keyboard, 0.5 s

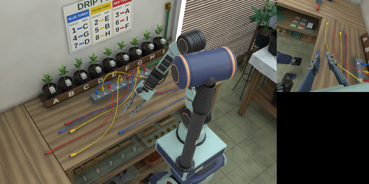R 2 1338 1092, -52 81 -27, -80 -36 48, 26. Base. Camera 1486, 3 73 68, 100 -4 0

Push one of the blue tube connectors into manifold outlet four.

> a30 f54 s25 k15 e14 l3
